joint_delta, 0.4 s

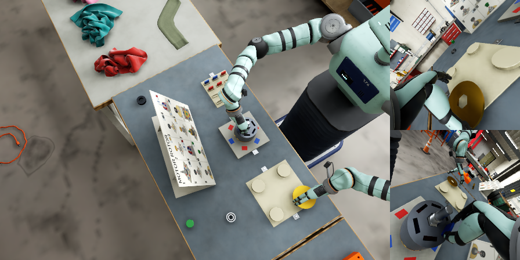R joints 77 40 -47 67 128 -94 -24, 587 -95 133, 0 0 -100, 2 100 0, 12, tips 14 22 105, 13 56 105, 5 38 53. L joints 92 83 -109 126 44 -55 109, 485 280 44, 8 -1 -100, -100 1 -8, 81, tips 13 22 96, 17 -101 97, 3 -102 98. Torso joints 229. Base. Camera 930 186 1279, -14 -31 -94, -86 50 -4

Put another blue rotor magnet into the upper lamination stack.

R486495500498487511487488t501511498i501489497m500500501 Lt500501501i500500500m500500500 B500500500
